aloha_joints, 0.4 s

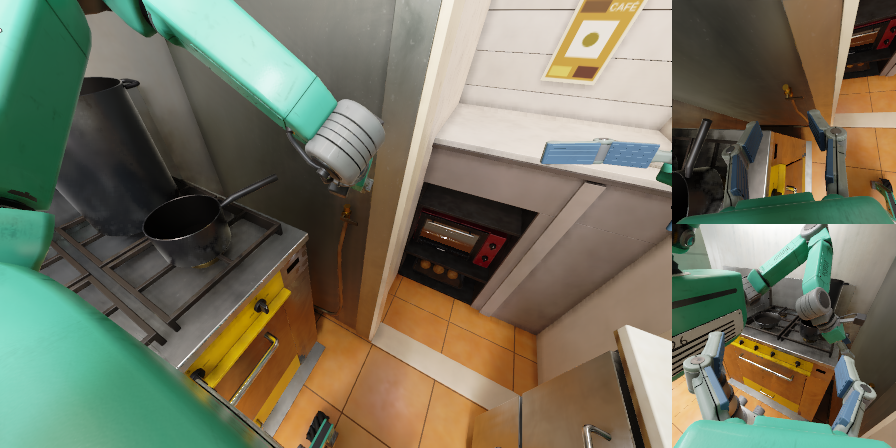R joints 149 17 20 109 55 -79 60, 381 -59 1275, -42 90 -15, 90 40 -16, 116. L joints 136 28 47 129 67 75 107, 503 237 1112, 66 30 -69, 22 -95 -21, 57. Torso joints 372. Base. Head 30 42. Camera 116 42 1382, 64 37 -67, 50 -87 0
[2.366, 0.496, 0.822, 2.254, 1.175, 1.301, 1.870, 0.49, 2.595, 0.301, 0.355, 1.909, 0.960, -1.373, 1.042, 1.00, 0.372, 0.000, 0.000, 0.000, 0.525, 0.732]

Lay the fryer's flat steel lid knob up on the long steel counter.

[2.450, 0.626, 0.888, 2.299, 1.255, 1.244, 1.884, 0.52, 2.593, 0.301, 0.354, 1.907, 0.959, -1.375, 1.042, 1.00, 0.372, 0.000, 0.000, 0.000, 0.525, 0.733]
